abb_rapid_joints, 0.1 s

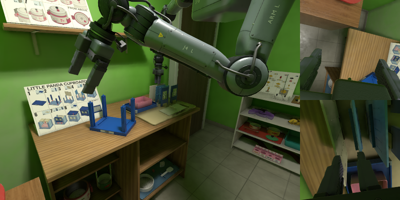R joints 0 89 -86 68 -3 19 58, 65 -748 191, 2 -3 -100, -51 86 -4, 26. L joints 8 2 -21 114 20 -91 37, 524 127 410, 49 -11 -86, 47 -80 37, 94. Torso joints 753. Base. Camera 424 587 500, -20 -92 -33, -98 21 2
T_ROB_R: MoveAbsJ [-0.3,88.5,-85.9,67.7,-2.5,18.9,58.3], vmax, fine, tool0;
T_ROB_R: g_MoveTo 26.2;
T_ROB_L: MoveAbsJ [7.5,2.4,-20.8,114.4,20.1,-90.5,36.6], vmax, fine, tool0;
T_ROB_L: g_MoveTo 94.0;
Set_torso [753.1];
Set_base [0.0,0.0,0.0];

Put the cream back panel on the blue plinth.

T_ROB_R: MoveAbsJ [-1.2,85.7,-86.2,60.5,-1.4,22.8,58.0], vmax, fine, tool0;
